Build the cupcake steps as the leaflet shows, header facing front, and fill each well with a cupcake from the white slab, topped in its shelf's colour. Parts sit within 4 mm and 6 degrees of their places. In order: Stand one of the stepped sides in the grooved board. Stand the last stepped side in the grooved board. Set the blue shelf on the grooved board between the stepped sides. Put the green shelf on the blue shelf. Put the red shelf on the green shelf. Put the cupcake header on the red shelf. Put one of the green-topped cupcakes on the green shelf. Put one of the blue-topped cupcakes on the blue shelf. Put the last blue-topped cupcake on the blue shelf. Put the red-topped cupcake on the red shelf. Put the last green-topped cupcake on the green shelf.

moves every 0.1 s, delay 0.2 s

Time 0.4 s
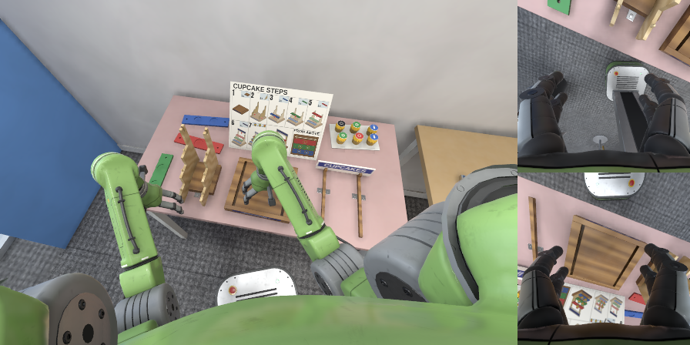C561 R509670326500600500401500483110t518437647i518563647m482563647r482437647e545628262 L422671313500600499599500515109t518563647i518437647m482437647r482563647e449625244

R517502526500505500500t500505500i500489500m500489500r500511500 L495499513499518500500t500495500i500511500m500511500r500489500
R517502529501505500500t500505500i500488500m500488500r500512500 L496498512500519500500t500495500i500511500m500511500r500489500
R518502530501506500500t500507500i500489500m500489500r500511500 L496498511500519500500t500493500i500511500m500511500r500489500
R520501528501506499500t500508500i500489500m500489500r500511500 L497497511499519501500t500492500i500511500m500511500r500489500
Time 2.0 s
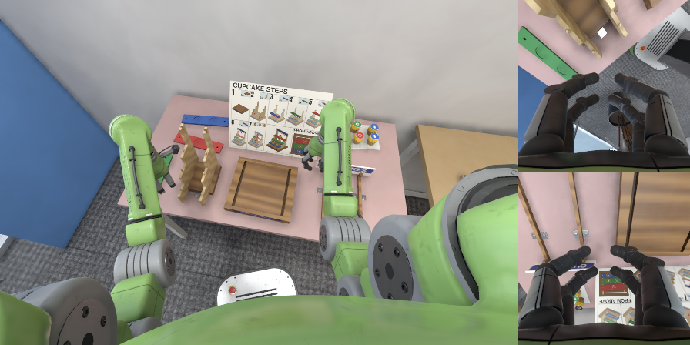C561 R558671353500600500402500522021t518478646i518515645m482515645r482485645e550627279 L423667334494600496552499415013t518518644i518489643m482489643r482511643e445624264

R533499490500506500500t500501501i500504501m500504501r500496501 L507498508500519501500
R533499488500506500500t500501500 L508499507500519501500i500497501m500497501r500503501
R533499487500506499500 L508499507500519501500
R533499487500506499500 L508499506500518501500
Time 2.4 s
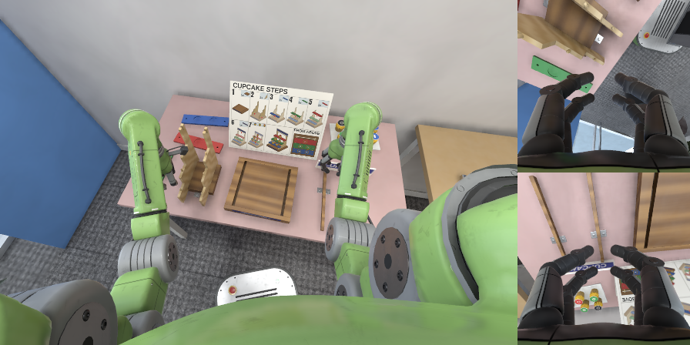C561 R573671349499600500405499531025t518479646i518520647m482520647r482480647e554627277 L427666338492600497525500403030t518523646i518477646m482477646r482523646e446625266

R533500487500505499500 L508499506500518501500
R533500487500504499500 L507499507500519501500
R533500487500503500500 L508500507500519501500
R533501489 L508500507501519501500
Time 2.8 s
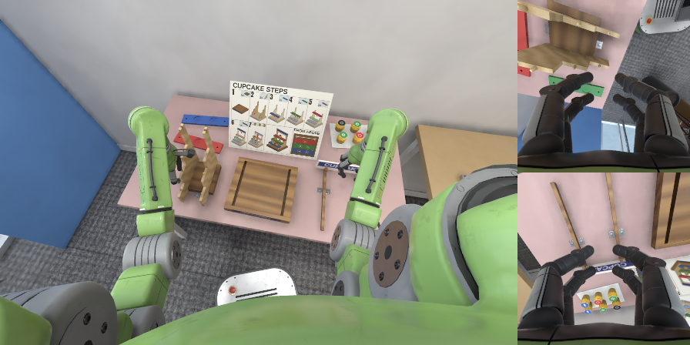C561 R588671344500600500407499538026t518479646i518521647m482521647r482479647e557627275 L430666342489599500497499400030t518523646i518477647m482477647r482523647e447626268

R534502492 L508500506501519501500
R532502495 L508500506501519501500
R528502499 L507501507501518501500
R522501501 L507501507500518501500
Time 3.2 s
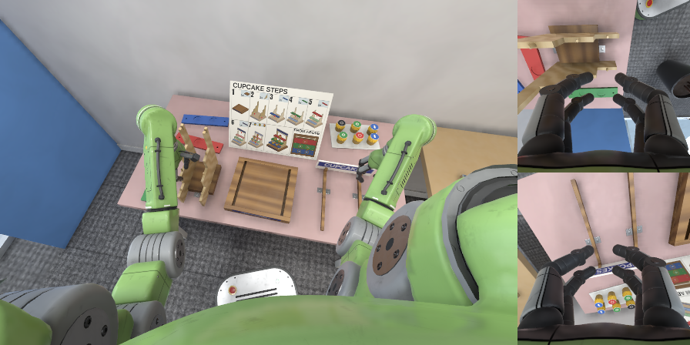C561 R600672341499600500408499538026t518479646i518521647m482521647r482479647e562627277 L433666345488599504472500404030t518523646i518477647m482477647r482523647e448627269

R516500501 L508501507500519501500
R509499500 L507501506501519501500
R502499499500500499500 L507501506501518500500
R499498499 L507501506501518500500
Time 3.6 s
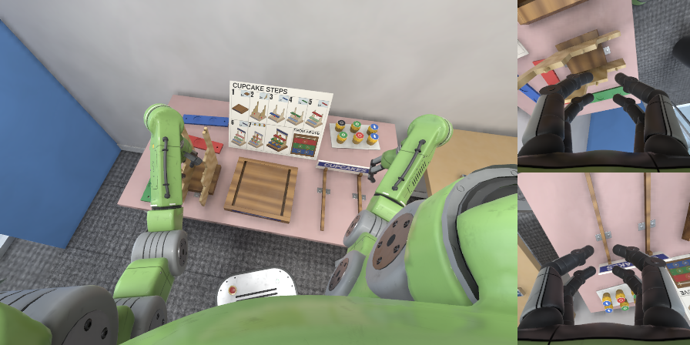C561 R608673342499600500408499538026t518479646i518521647m482521647r482479647e565627280 L436667348488599507445499416030t518523646i518477647m482477647r482523647e449628270

L507502506501519501500
L507502506501519501500
L507502507501519500500
L507502507501519500500
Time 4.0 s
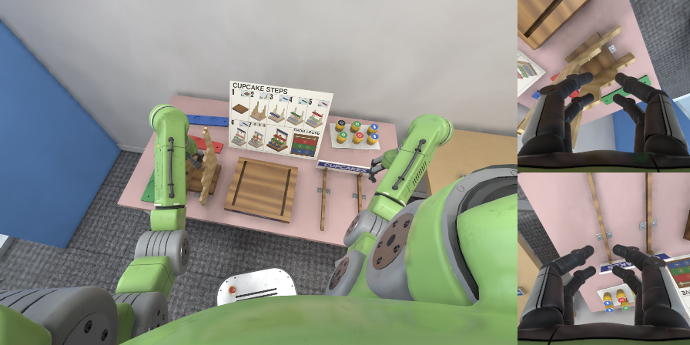C561 R608672342500600500408500538026t518479646i518521647m482521647r482479647e565627280 L440668352490599511424500435030t518523646i518477647m482477647r482523647e450630271

L507503507502518500500
L507503507502519500500
L508504506501519501500
L508503507501519500500
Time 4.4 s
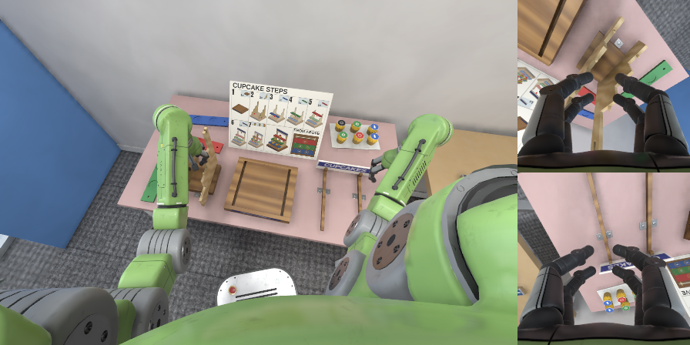C561 R608672342500600500408500538026t518479646i518521647m482521647r482479647e565627280 L444670356494599516407500463030t518523646i518477647m482477647r482523647e450630272

L507504507502518500500
L507505507502518500500
L507505507501519500500
L506506507501519500500
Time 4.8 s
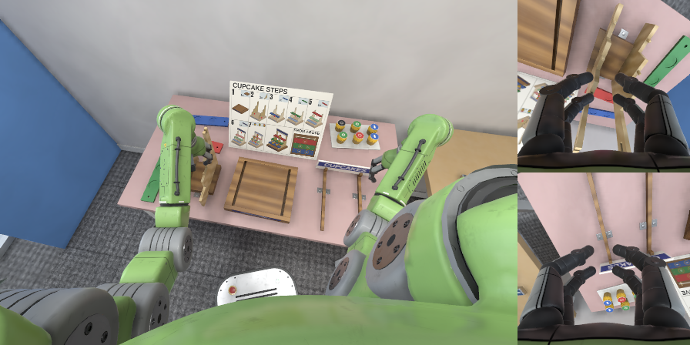C561 R608672342500600500408500538026t518479646i518521647m482521647r482479647e565627280 L448672360498598519400500491030t518523646i518477647m482477647r482523647e450631273

L506508507502518500500
L504509506502514500500
L502511503501509499500
L500508501500505499500
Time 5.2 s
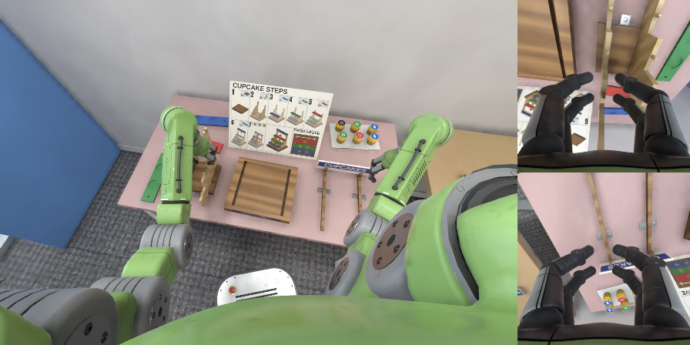C561 R608672342500600500408500538026t518479646i518521647m482521647r482479647e565627280 L450676363502598520401500513030t518523646i518477647m482477647r482523647e450631275

hold
L499500498
hold
hold
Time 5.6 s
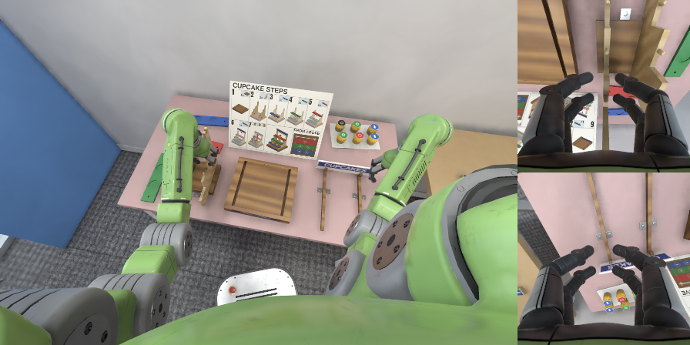C561 R608672342500600500408500538026t518479646i518521647m482521647r482479647e565627280 L450678363504598520402500518030t518523646i518477647m482477647r482523647e450631275

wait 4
R498498498 L499499498
hold
hold
hold
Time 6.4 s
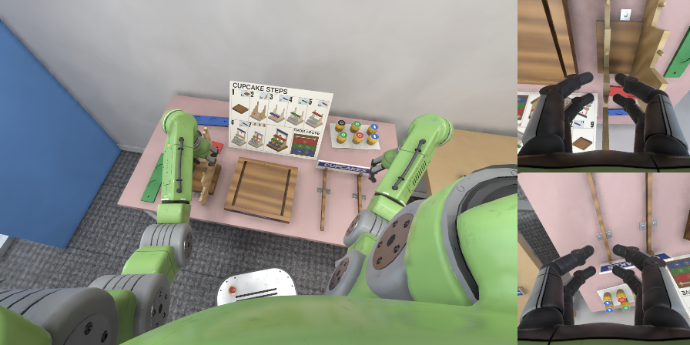C561 R608672342500600500408500538026t518479646i518521647m482521647r482479647e565627280 L450678363504598520402500518030t518523646i518477647m482477647r482523647e450631275

L498505502
L498512504
Re501505502 L498516504501499501500e500499502
L499517504
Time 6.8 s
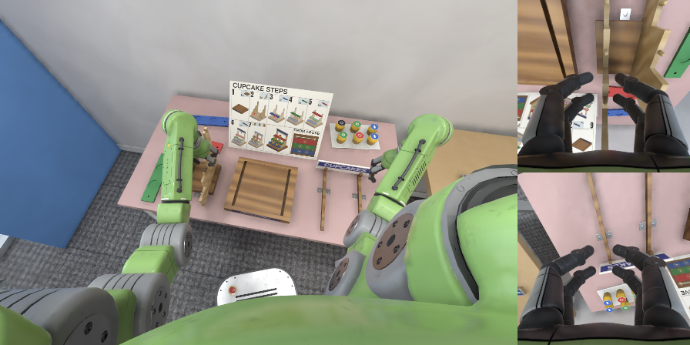C561 R608672342500600500408500538026t518479646i518521647m482521647r482479647e565627280 L450681365504598519402500518030t518523646i518477647m482477647r482523647e450631276

R500499499 L500517502
L500516502t500498500i500503500m500503500r500497500
L500515502t500495500i500505500m500505500r500495500
L500513502i500505500m500505500r500495500
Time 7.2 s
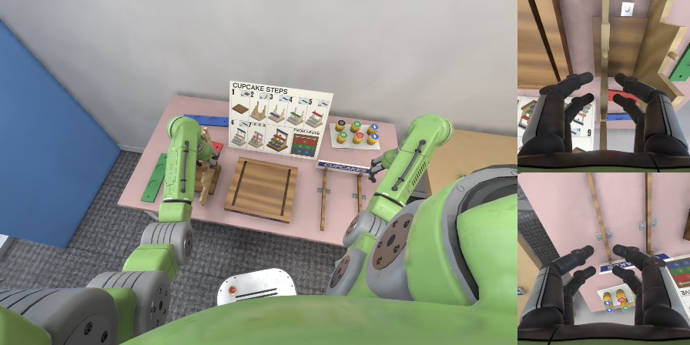C561 R608672342500600500408500538026t518479646i518521647m482521647r482479647e565628280 L450688366503598520401499517029t518523646i518477647m482477647r482523647e450631276

L500507500t500499500i500501500m500501500r500499500
Lt500493497i500511496m500511496r500489496
Lt500498500i500502500m500502500r500498500
Lt500495498i500508497m500508497r500492497
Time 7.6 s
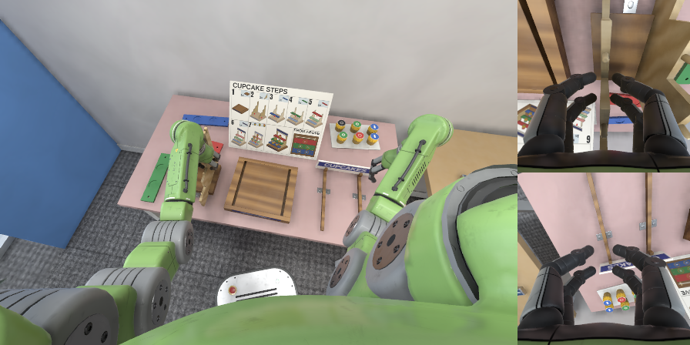C561 R608672342500600500408500538026t518479646i518521647m482521647r482479647e565628280 L450692367503598520401499517018t518518646i518483646m482483646r482517646e450631277

L499500499t500485494i500521490m500521490r500479490
Lt500473486i500537477m500537477r500463477
Lt500471482i500540470m500541470r500458469
L500498499i500539471
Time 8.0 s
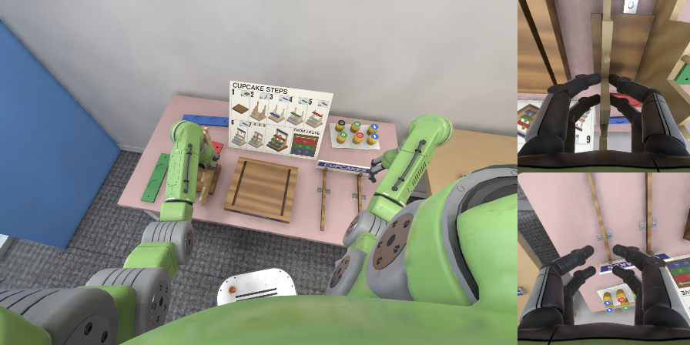C561 R608672342500600500408500538026t518479646i518521647m482521647r482479647e565628280 L450692367503598520401499517003t518510644i518491643m482491643r482510644e450632277

L500494499m500539471r500460470
L499489499
L499483499
L499479499
L500485499
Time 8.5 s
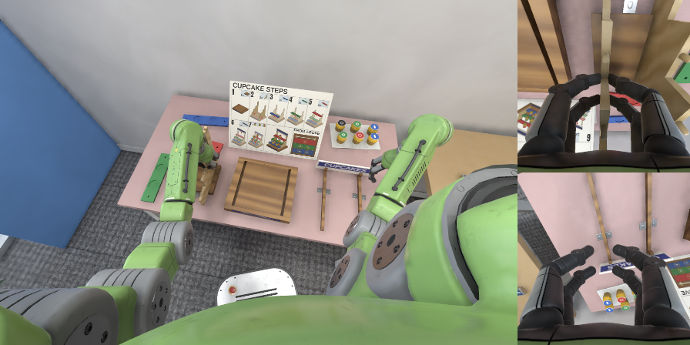C561 R608672342500600500408500538026t518479646i518521647m482521647r482479647e565628280 L450689367503598520401499517003t518510644i518491643m482491643r482510643e450631276

hold
L499499499
hold
L500497498
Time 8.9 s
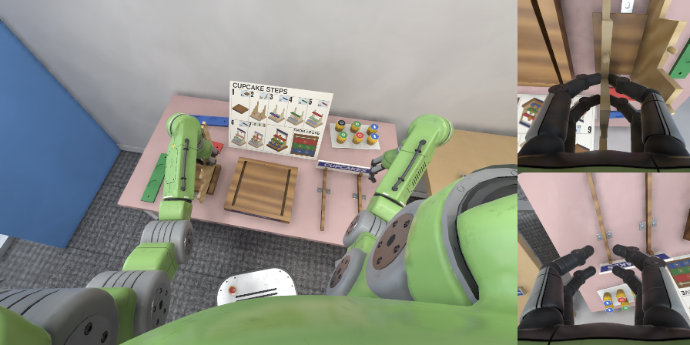C561 R608672342500600500408500538026t518479646i518521647m482521647r482479647e565628280 L450685367503598520401499517003t518510644i518491643m482491643r482510643e450630277

L502489498499500499500
L506479498
L519472496500501499500
L534472494499501498500
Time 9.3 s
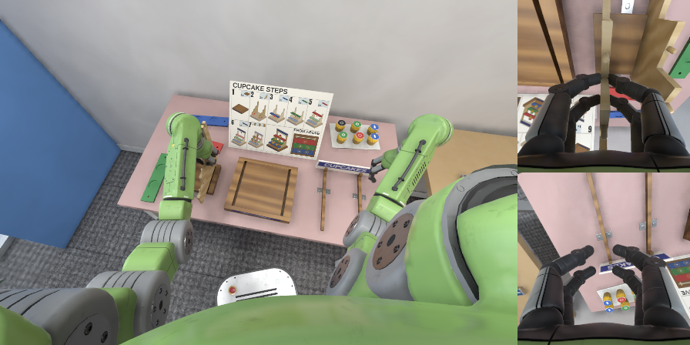C561 R608672342500600500408500538026t518479646i518521647m482521647r482479647e565628280 L451681367504598520401500517003t518510644i518491643m482491643r482510643e451630277

L545477493
L550483492498500498500
L552488491498501497500
L553492491499501497500
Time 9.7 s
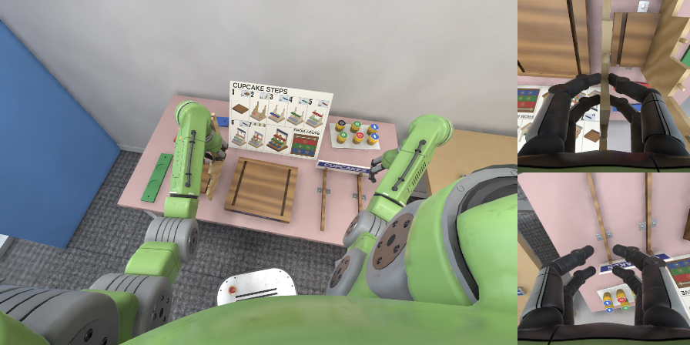C561 R608672342500600500408500538026t518479646i518521647m482521647r482479647e565628280 L467671364505598519402502518003t518510644i518491643m482491643r482510643e456627278

L553495491499500497500
L553496491498500497500
L554498491498501497500
L553501491499501497500
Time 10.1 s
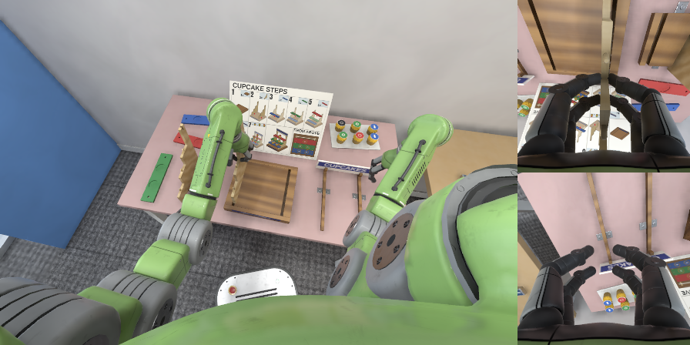C561 R608672342500600500408500538026t518479646i518521647m482521647r482479647e565628280 L490668361509598517402506518003t518510644i518491643m482491643r482510643e464625279

L552504491499501497500
L551509492499501497500
L546517492
L537523493499500498500
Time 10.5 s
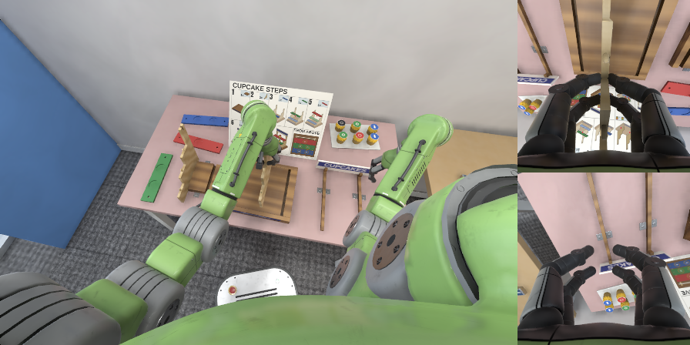C561 R608672342500600500408500538026t518479646i518521647m482521647r482479647e565628280 L514670358512598514402510519003t518510644i518491643m482491643r482510643e473622281

L522525495
L508522497500500498500
L500513498
hold
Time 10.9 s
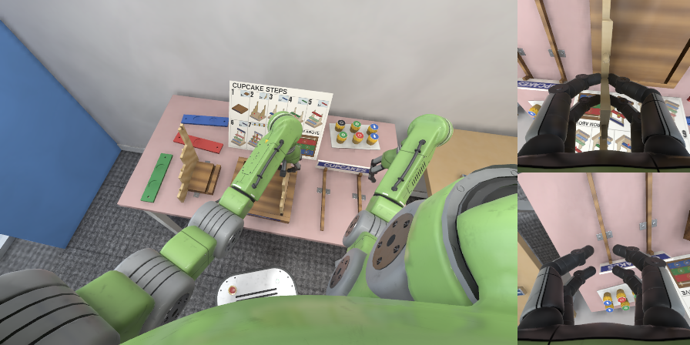C561 R607672342500600500408500538026t518479646i518521647m482521647r482479647e564628280 L528681356514598513403512519003t518510644i518491643m482491643r482510643e478621282

hold
hold
hold
hold
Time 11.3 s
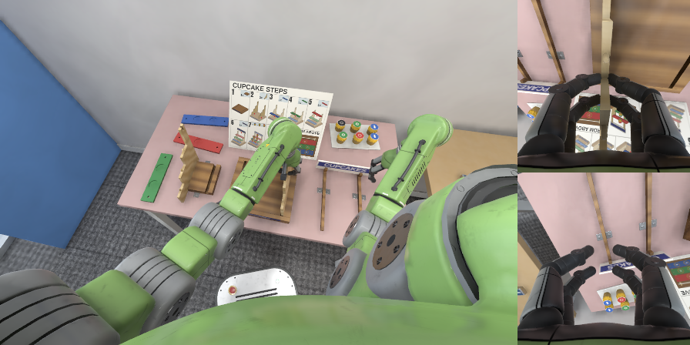C561 R608672342500600500408500538026t518479646i518521647m482521647r482479647e565628280 L528683356515598513403513519003t518510644i518491643m482491643r482510643e478622282

hold
hold
L499503500501501500500
L499508501
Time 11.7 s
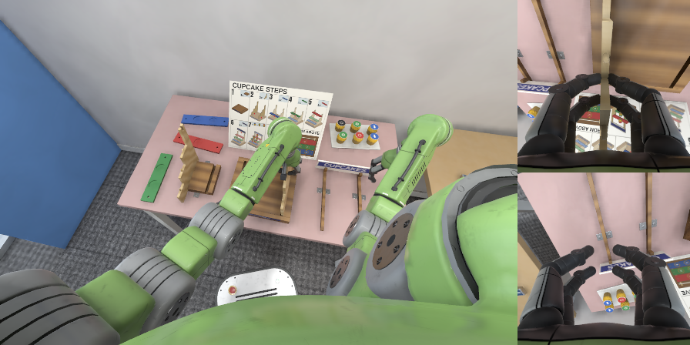C561 R607672342500600500408500538026t518479646i518521647m482521647r482479647e565628280 L528683356515598513403513519003t518510644i518491643m482491643r482510643e478622282

L499507500
L498504499
L498501500
L497500501
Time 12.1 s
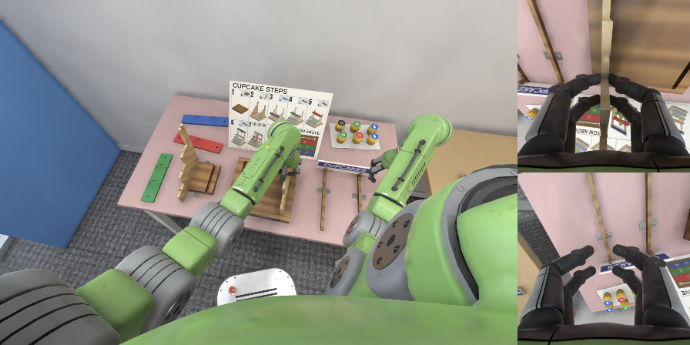C561 R607672342500600500408500538026t518479646i518521647m482521647r482479647e565628280 L528686357515598514403512520003t518510644i518491643m482491643r482510643e478622282

L496499501500500499500
L497500500500500500500
L504500499501500505500
L510501499503500509500
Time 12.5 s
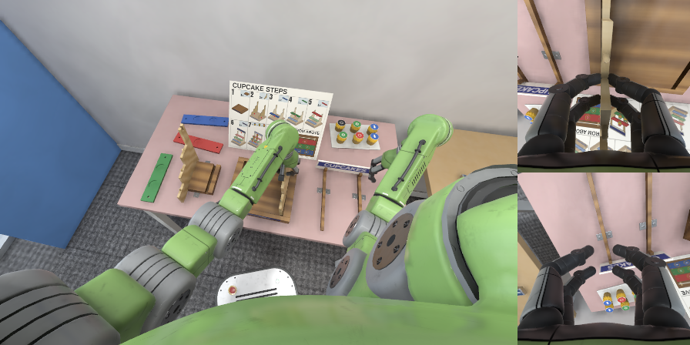C561 R607672342500600500408500538026t518479646i518521647m482521647r482479647e565628280 L527686358515598514403513520003t518510644i518491643m482491643r482510643e478622282

L509502497504500508500
L506502496504500504500
L504501496504500503500
L502502496503500502500
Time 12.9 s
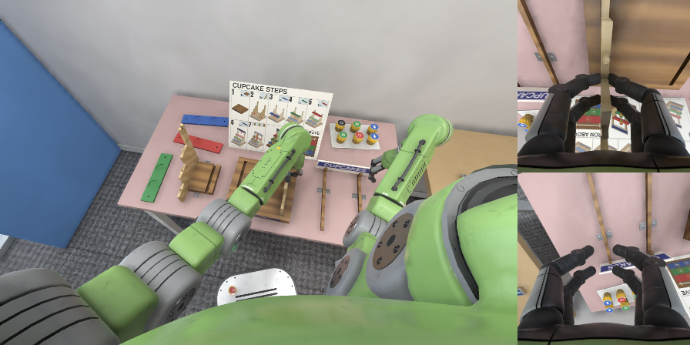C561 R607672342500600500408500538026t518479646i518521647m482521647r482479647e564628280 L530688357505598518402502520003t518510643i518491643m482491643r482510643e482620283

L501505496502500501500
L500507496
L499507497
L499505498
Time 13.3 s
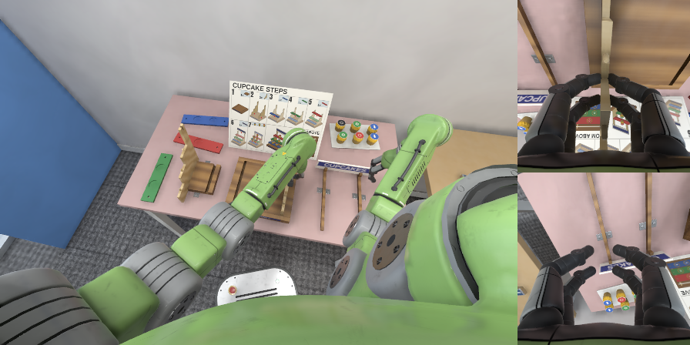C561 R607672342500600500408500538026t518479646i518521647m482521647r482479647e565628280 L531690356503598520402499520003t518510643i518491643m482491643r482510643e483621281

L500502499
hold
hold
hold
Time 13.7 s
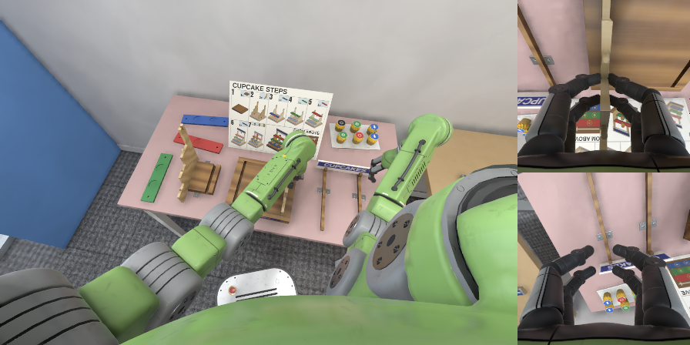C561 R607672342500600500408500538026t518479646i518521647m482521647r482479647e565628280 L531691356503598520402499520003t518510643i518491643m482491643r482510643e483621281

L499501499t500478487i500531480m500531480r500468479
Lt500492497i500512495m500512495r500488495
Lt500501500i500500501m500500501r500500501
Lt500501500i500499500m500499500r500501500
Lt500501500i500499500m500499500r500501500
Lt500501499i500499499m500499499r500501499
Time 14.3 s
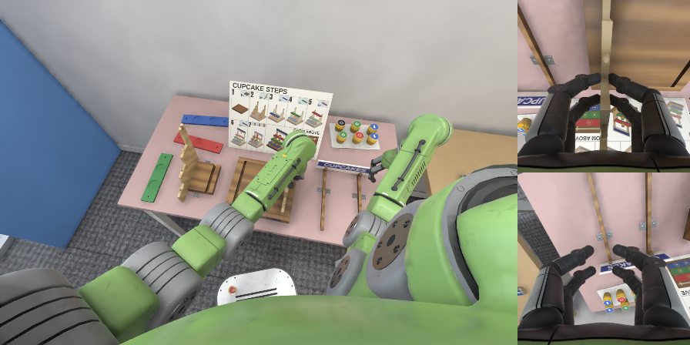C561 R607672342500600500408500538026t518479646i518521647m482521647r482479647e565628280 L531691356503598520402499520007t518512644i518489644m482489644r482512645e483621282

hold
hold
L499497498t500502500i500498500m500498500r500502500
L499489496t500506502i500493502m500493502r500506502
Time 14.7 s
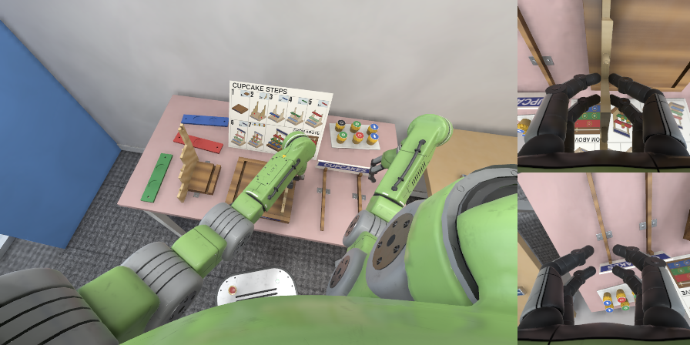C561 R607672342500600500408500538026t518479646i518521647m482521647r482479647e565628280 L531692356503598520402499520009t518513643i518488643m482488643r482513644e483621281

L498480494t500507502i500492502m500492502r500507502
L498474494t500506502i500492502m500492502r500507502
L498470493
L496468493t500502501i500497501m500497501r500503501e499500497
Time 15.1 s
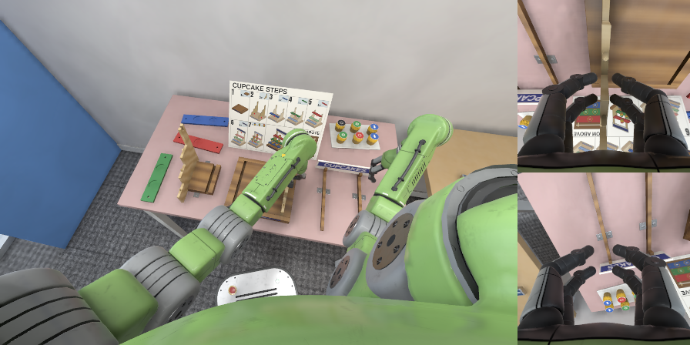C561 R607672342500600500408500538026t518479646i518521647m482521647r482479647e565628280 L531684354503598521402499520023t518520645i518481645m482480645r482520646e482622279

L492467493i500498501e497501496
L477470496t500501501e490503497
L462473500
L451479503
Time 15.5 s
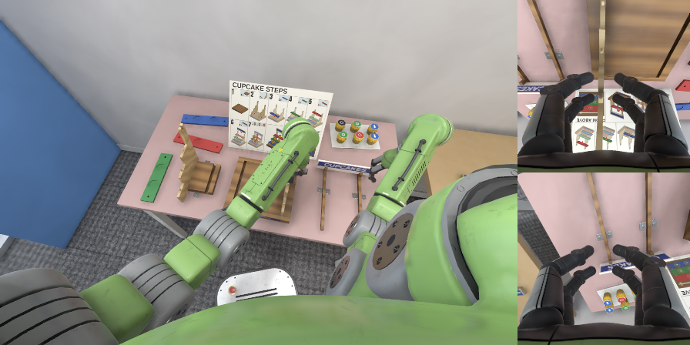C561 R607672342500600500408500538026t518479646i518521647m482521647r482479647e565628280 L526671352503598521402499520029t518522646i518477646m482478646r482522647e479623277

L446485504
L445491505500499500500
L444494507
L444495507499499501500
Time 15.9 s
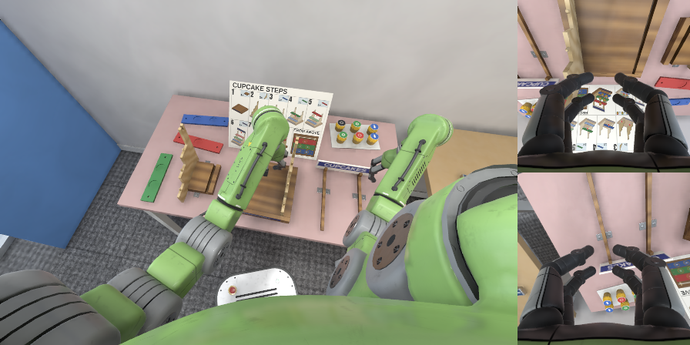C561 R608672342500600500408500538026t518479646i518521647m482521647r482479647e565628280 L504664354504598521402500520029t518523647i518477647m482478646r482522647e469626274

L445496507
L445498507
L445499508
L444501508
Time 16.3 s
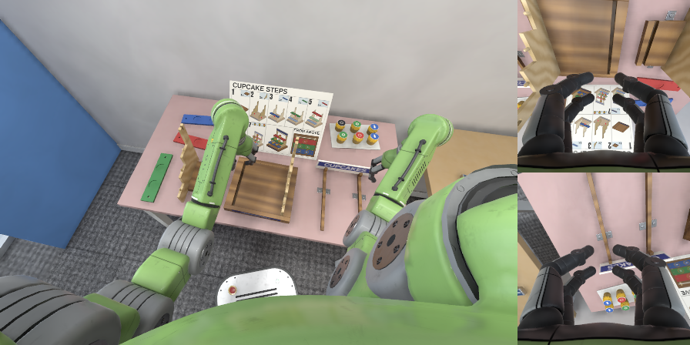C561 R608672342500600500408500538026t518479646i518521647m482521647r482479647e565628280 L480662357504598520402500519029t518523647i518477647m482478646r482522647e460627274

L444501508
L445503508500499500500
L445505508
L446507509
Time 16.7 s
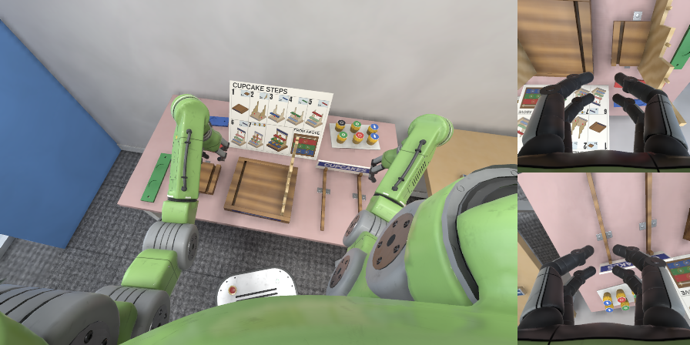C561 R608672342500600500408500538026t518479646i518521647m482521647r482479647e565628280 L453664361504598520402501518029t518523647i518477647m482478646r482522647e452627275

L448510509
L453517510501499501500
L460523510
L476524508
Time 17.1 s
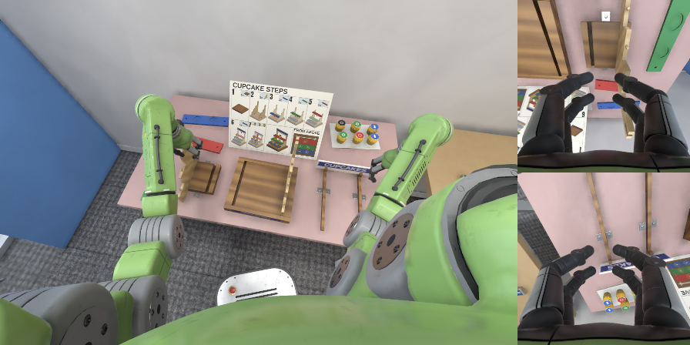C561 R608672342500600500408500538026t518479646i518521647m482521647r482479647e565628280 L434669365504598520402501518029t518523647i518477647m482478646r482522647e444626279

L491522506
L499512502
hold
L501499499
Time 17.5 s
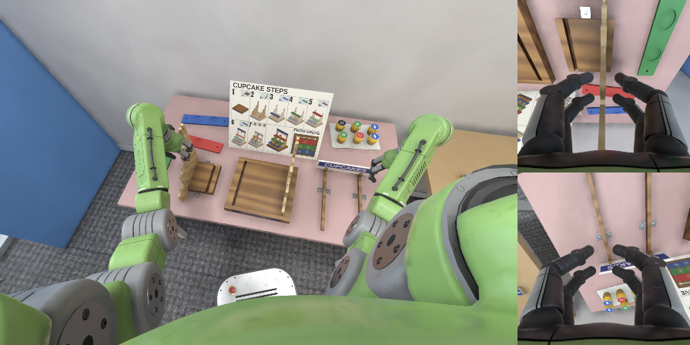C561 R608672342500600500408500538026t518479646i518521647m482521647r482479647e565628280 L427677368504598520402500518029t518523647i518477647m482478646r482522647e442626281

hold
L500500499
hold
hold
hold
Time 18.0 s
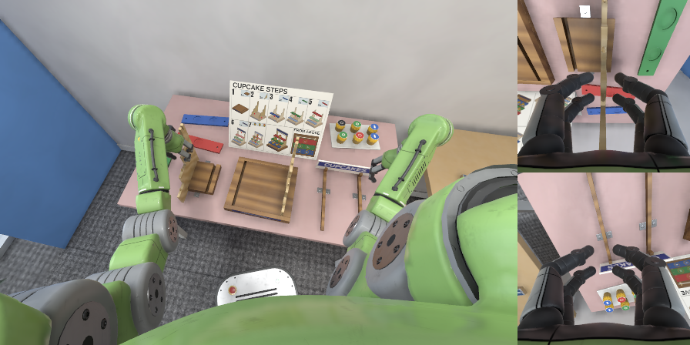C561 R608672342500600500408500538026t518479646i518521647m482521647r482479647e565628280 L427677368503598520402500518029t518523647i518477647m482478646r482522647e442627280

L501506499
L502513499
L501517501500500499500
L500518502
L500517503
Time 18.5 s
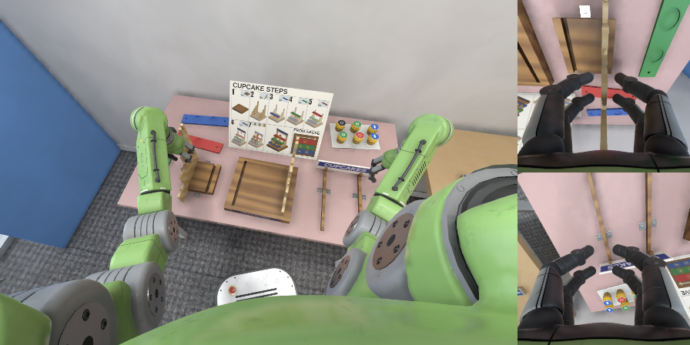C561 R608672342500600500408500538026t518479646i518521647m482521647r482479647e565628280 L428681368503598520402500518029t518523647i518477647m482478646r482522647e442627281

L501517502t500497500i500503500m500502500r500497500
L500515502t500494500i500505500m500504500r500495500
L500513501r500495500
L500507500t500498500i500501500m500501500r500498500
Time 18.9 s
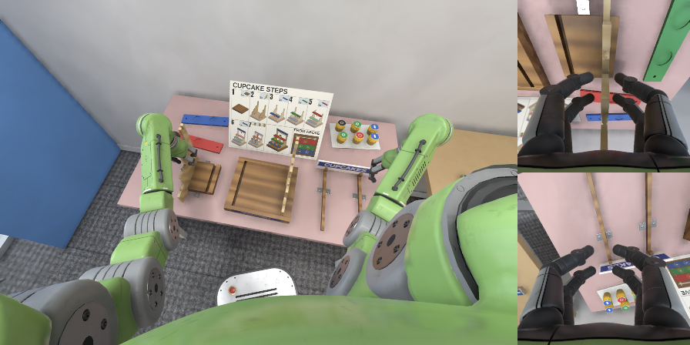C561 R608672342500600500408500538026t518479646i518521647m482521647r482479647e565628280 L428690370504598520402501518024t518520647i518480647m482479646r482520647e442628282

Lt500494498i500509497m500508498r500491497
Lt500499500i500501500m500502500r500499500
Lt500498501i500501501r500499501
Lt500497500i500502501m500502501r500498501
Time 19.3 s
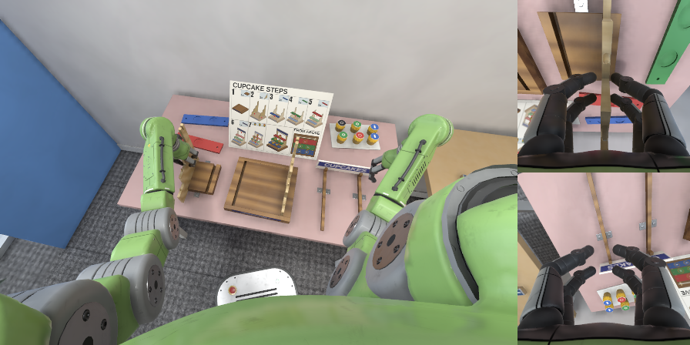C561 R608672342500600500408500538026t518479646i518521647m482521647r482479647e565628280 L428692370504598520402500518013t518515646i518485645m482484645r482514645e442628282

Lt500495500m500503501r500496501
Lt500495500i500505500m500504500r500495500
Lt500495500i500504500m500505500r500495500
Lt500501500i500499500m500505500r500494500
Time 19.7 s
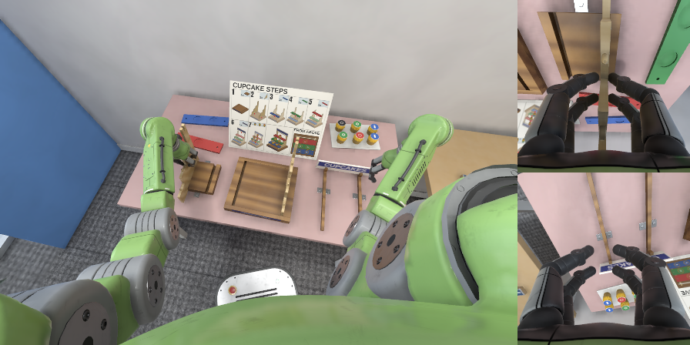C561 R608672342500600500408500538026t518479646i518521647m482521647r482479647e565628280 L428692370504598520402500518009t518511647i518487646m482486647r482513647e442628282

Lt500498499i500502499m500502499r500497499
Lt500484493i500522490m500520490r500479489
Lt500471483i500539475m500537475r500463474
Lt500465475i500547462m500547462r500454461
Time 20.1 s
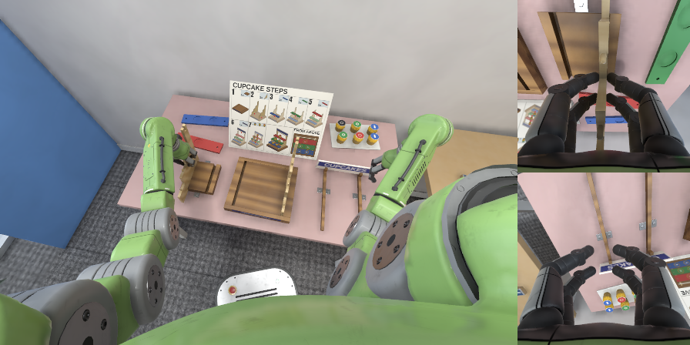C561 R608672342500600500408500538026t518479646i518521647m482521647r482479647e565628280 L428692370504598520402500518005t518509647i518488646m482488647r482509647e442628282

Lr500455463
L500494499t500467476i500546463m500546464
L500489499t500467477r500456464
L499482499
L499478499
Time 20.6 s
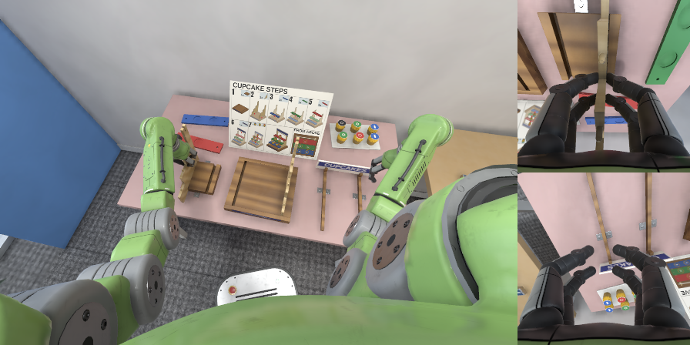C561 R608672342500600500408500538026t518479646i518521647m482521647r482479647e565628280 L428691370504598520402500518003t518507646i518489646m482489646r482508646e442628282

L499485499
L500495499
hold
hold
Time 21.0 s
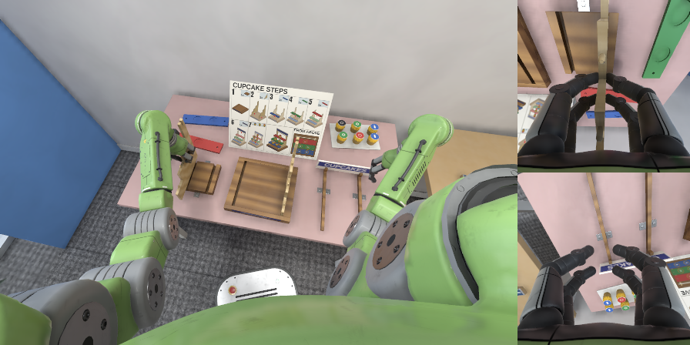C561 R608672342500600500408500538026t518479646i518521647m482521647r482479647e565628280 L428685370504598520402500518003t519507646i518489646m482489646r482508646e442627282

L501489498
L504478498499500499500
L516470498499501498500e504497504
L530468497499501497500e508497503
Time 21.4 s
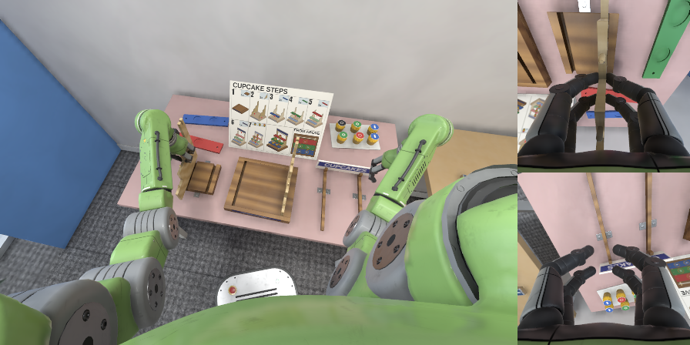C561 R608672342500600500408500538026t518479646i518521647m482521647r482479647e565628280 L429680370505598520402501517003t519507646i518489646m482489646r482508646e442626282

L542474495498501496500e512496503
L549482495497501495500e515495504
L553491495497501495500e516498503
L553496495497502495500
